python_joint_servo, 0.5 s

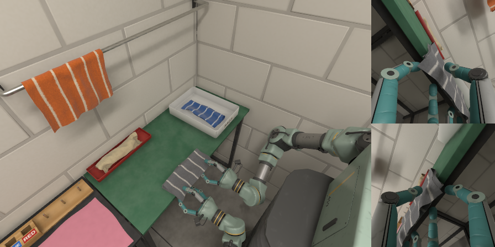R joints 47 25 -111 102 -10 -119 -27, 514 -98 807, 100 0 3, 3 0 -100, 51, tips 0 -32 147, 30 17 147, -30 17 147. L joints 24 22 -78 100 -40 -88 -57, 513 68 806, 100 -1 4, -4 -1 100, 53, tips 0 33 146, 30 -17 146, -30 -18 146. Torso joints 350. Base. Camera 260 355 1625, 44 -54 -72, -79 -61 -3
right.servo_j([0.815, 0.433, -1.937, 1.780, -0.179, -2.079, -0.472])
right.gripper.move(0.051)
right.move_thumb(0.000, -0.032, 0.147)
right.move_index(0.030, 0.017, 0.147)
right.move_middle(-0.030, 0.017, 0.147)
left.servo_j([0.416, 0.391, -1.365, 1.738, -0.707, -1.542, -0.994])
left.gripper.move(0.053)
left.move_thumb(0.000, 0.033, 0.146)
left.move_index(0.030, -0.017, 0.146)
left.move_middle(-0.030, -0.018, 0.146)
torso.move(0.350)
base.move(0.000, 0.000, 0.000)

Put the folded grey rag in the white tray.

right.servo_j([0.831, 0.462, -1.920, 1.859, -0.165, -2.099, -0.512])
right.gripper.move(0.033)
right.move_thumb(0.000, -0.021, 0.147)
right.move_index(0.023, 0.013, 0.147)
right.move_middle(-0.021, 0.013, 0.147)
left.servo_j([0.420, 0.414, -1.345, 1.824, -0.656, -1.554, -1.060])
left.gripper.move(0.037)
left.move_thumb(0.000, 0.026, 0.146)
left.move_index(0.022, -0.014, 0.146)
left.move_middle(-0.023, -0.013, 0.146)
